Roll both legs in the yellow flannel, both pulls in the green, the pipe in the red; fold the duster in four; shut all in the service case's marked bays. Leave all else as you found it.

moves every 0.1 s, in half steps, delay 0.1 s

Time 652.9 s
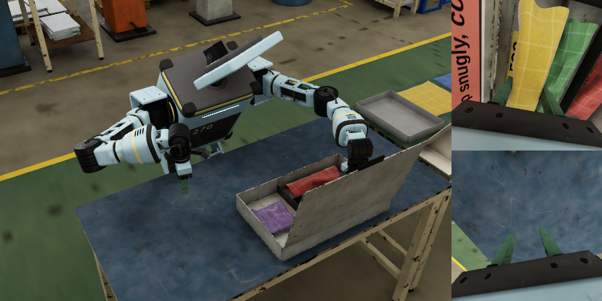C537 R461775556500600500530500405051e386740558 L616798567503600496449505586054e597742644

L499514502
L501510498
L500508496
L500508491
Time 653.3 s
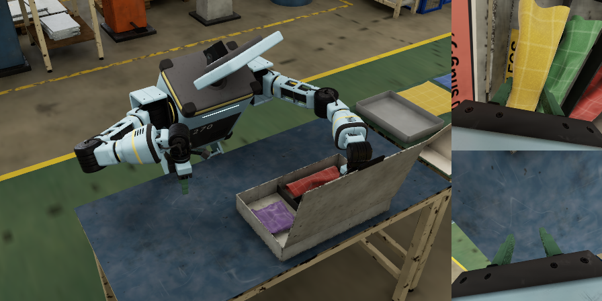C537 R461775556500600500530500405051e386740558 L617801567503600496449505586054e597743644

L500508489
L501506487
L499506488
L499506488
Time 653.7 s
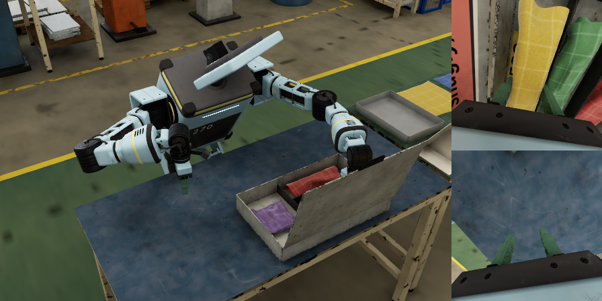C537 R461775556500600500530500405051e386740558 L617803565503600496449505586054e595745641

L498504490
L498502490
L498502490
L498504490
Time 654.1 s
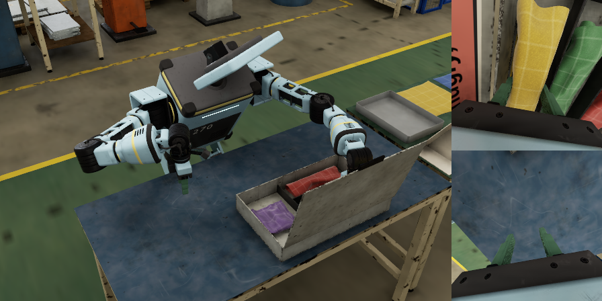C537 R461775556500600500530500405051e386740558 L616805563503600496449505586054e591746638

L499504493
L496504494
L496506494
L497506497
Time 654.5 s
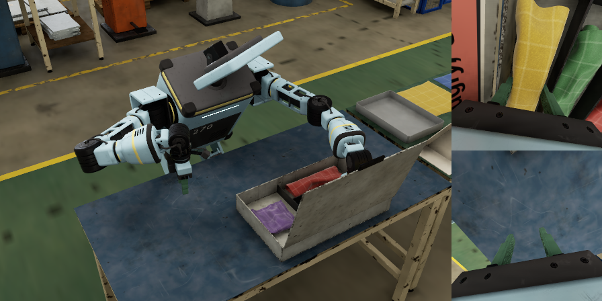C537 R461775556500600500530500405051e386740558 L616806561503600496449505586054e590747636

L497508497
L496508498
L496510498
L498508499
